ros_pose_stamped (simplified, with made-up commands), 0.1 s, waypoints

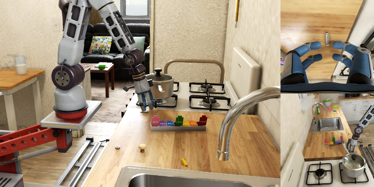R 691 -30 934, 28 2 -96, -7 100 0, 27, tips 18 -21 131, 18 21 131, -18 21 131, -18 -22 131. Base. Camera 855 -1312 1417, -15 94 -30, 99 16 0
pose: {position: {x: 0.6915, y: -0.0303, z: 0.9338}, orientation: {x: -0.034, y: 0.989, z: 0.004, w: 0.144}}
gripper: {position: 0.0266}
thumb: {thumb_x: 0.0184, thumb_y: -0.0214, thumb_z: 0.1310}
index: {index_x: 0.0184, index_y: 0.0212, index_z: 0.1306}
middle: {middle_x: -0.0184, middle_y: 0.0212, middle_z: 0.1306}
ring: {ring_x: -0.0184, ring_y: -0.0217, ring_z: 0.1307}
base: {forward: 0.0000, left: 0.0000, turn_left: 0.000}

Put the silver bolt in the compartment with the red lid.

pose: {position: {x: 0.6935, y: -0.0299, z: 0.9138}, orientation: {x: -0.035, y: 0.989, z: 0.002, w: 0.145}}
gripper: {position: 0.0273}
thumb: {thumb_x: 0.0184, thumb_y: -0.0221, thumb_z: 0.1312}
index: {index_x: 0.0184, index_y: 0.0217, index_z: 0.1308}
middle: {middle_x: -0.0184, middle_y: 0.0217, middle_z: 0.1308}
ring: {ring_x: -0.0184, ring_y: -0.0221, ring_z: 0.1305}
base: {forward: 0.0000, left: -0.0004, turn_left: 0.000}
